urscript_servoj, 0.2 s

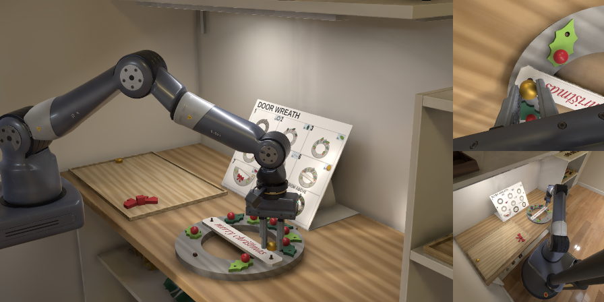R joints 50 70 43 0 68 -91, 461 -486 868, -1 0 -100, -65 76 0, 24. Torso joints 538. Base. Camera -244 -1414 1460, 51 80 -30, 84 -54 -3
servoj([0.8802, 1.2151, 0.7476, -0.0039, 1.1813, -1.5922])
rq_move(199)
set_torso([0.538])
set_base([0.000, 0.000, 0.0000])

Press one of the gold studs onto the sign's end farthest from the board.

servoj([0.8802, 1.2163, 0.7531, -0.0042, 1.1734, -1.5927])
rq_move(221)
